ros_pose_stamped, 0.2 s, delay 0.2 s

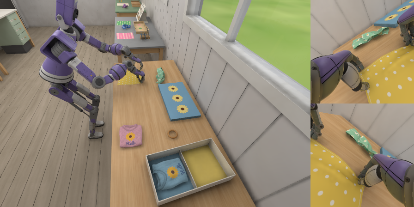R 606 -102 16, 4 0 -100, 100 5 4, 0, tips 15 39 125, 20 53 126, 5 48 126, -13 47 122. L 597 99 27, 4 -11 -99, -99 9 -5, 43, tips 15 -18 124, 21 -76 125, 4 -76 125, -12 -76 122. Base. Camera 507 -1253 841, 15 70 -70, 98 -18 4
right_pose: {position: {x: 0.6063, y: -0.1018, z: 0.0162}, orientation: {x: 0.691, y: 0.723, z: 0.012, w: 0.014}}
right_gripper: {position: 0.0000}
right_thumb: {thumb_x: 0.0146, thumb_y: 0.0391, thumb_z: 0.1251}
right_index: {index_x: 0.0204, index_y: 0.0526, index_z: 0.1262}
right_middle: {middle_x: 0.0048, middle_y: 0.0482, middle_z: 0.1261}
right_ring: {ring_x: -0.0128, ring_y: 0.0472, ring_z: 0.1217}
left_pose: {position: {x: 0.5965, y: 0.0988, z: 0.0265}, orientation: {x: 0.672, y: -0.739, z: 0.053, w: 0.021}}
left_gripper: {position: 0.0427}
left_thumb: {thumb_x: 0.0151, thumb_y: -0.0180, thumb_z: 0.1245}
left_index: {index_x: 0.0207, index_y: -0.0758, index_z: 0.1249}
left_middle: {middle_x: 0.0042, middle_y: -0.0757, middle_z: 0.1254}
left_ring: {ring_x: -0.0123, ring_y: -0.0759, ring_z: 0.1216}
base: {forward: 0.0000, left: 0.0000, turn_left: 0.000}

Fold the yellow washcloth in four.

right_pose: {position: {x: 0.6057, y: -0.1024, z: 0.0123}, orientation: {x: 0.691, y: 0.723, z: 0.010, w: 0.013}}
right_thumb: {thumb_x: 0.0188, thumb_y: 0.0732, thumb_z: 0.1085}
right_index: {index_x: 0.0193, index_y: 0.0325, index_z: 0.1170}
right_middle: {middle_x: 0.0050, middle_y: 0.0371, middle_z: 0.1197}
right_ring: {ring_x: -0.0127, ring_y: 0.0477, ring_z: 0.1216}
left_pose: {position: {x: 0.5968, y: 0.0976, z: 0.0226}, orientation: {x: 0.672, y: -0.739, z: 0.053, w: 0.021}}
left_gripper: {position: 0.0428}
left_thumb: {thumb_x: 0.0149, thumb_y: -0.0175, thumb_z: 0.1244}
left_index: {index_x: 0.0214, index_y: -0.0762, index_z: 0.1256}
left_middle: {middle_x: 0.0038, middle_y: -0.0761, middle_z: 0.1251}
left_ring: {ring_x: -0.0121, ring_y: -0.0763, ring_z: 0.1214}
base: {forward: 0.0000, left: 0.0002, turn_left: 0.000}
